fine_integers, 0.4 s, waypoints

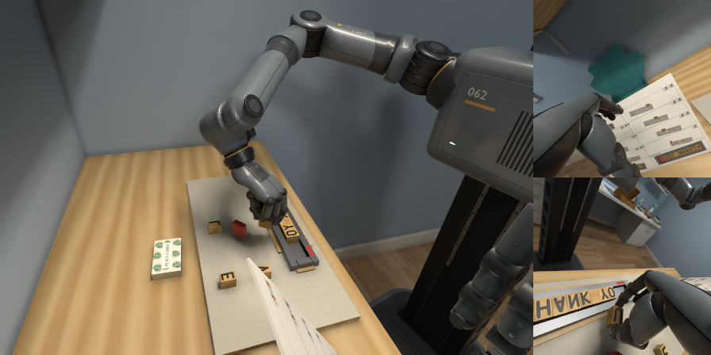R 511 -211 73, 1 0 -100, -43 90 0, 13, tips 16 25 124, 25 66 125, 6 44 66, -13 41 58. L 558 210 340, 0 0 -100, -100 0 0, 96, tips 17 13 122, 29 -106 123, 6 -107 125, -18 -107 121. Base. Camera 794 233 509, -45 -72 -53, -86 51 4
51104,-21076,7318,-6839,30604,-40,1340,1627,2500,12354,2519,6554,12475,560,4427,6553,-1338,4119,5759,55831,21041,34047,-22218,22210,11,9600,1694,1268,12195,2906,-10599,12348,560,-10691,12459,-1799,-10702,12099,0,0,0

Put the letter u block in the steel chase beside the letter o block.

47863,-15172,7104,-14816,27675,48,47,1815,3569,12145,2423,5497,12181,560,4426,6386,-1324,4127,5732,55855,21056,34049,-22222,22216,3,9600,1694,1269,12195,2906,-10599,12348,560,-10691,12459,-1799,-10702,12099,0,-5,4
